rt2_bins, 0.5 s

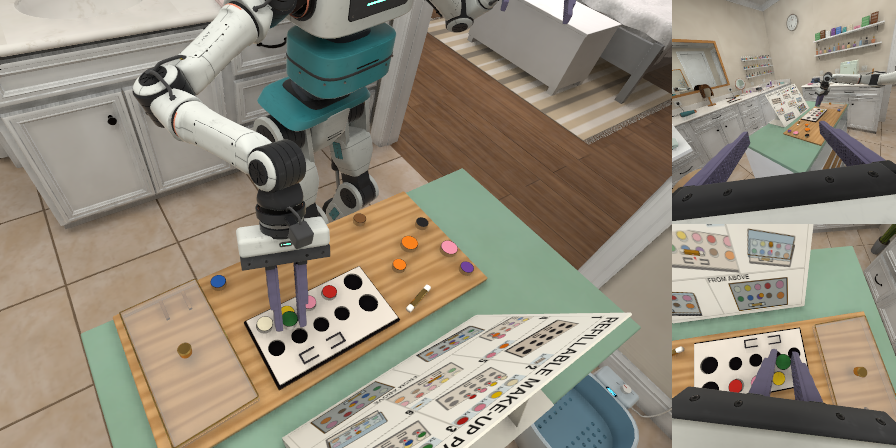R 530 -573 86, 37 -19 -91, -48 -88 0, 26. L 393 249 338, 49 -85 -19, -87 -49 -2, 128. Base. Camera 765 -779 706, -41 50 -76, 68 72 10

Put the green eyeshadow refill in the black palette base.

0 133 105 105 128 128 122 255 128 128 128 128 128 128 0 128 128 128
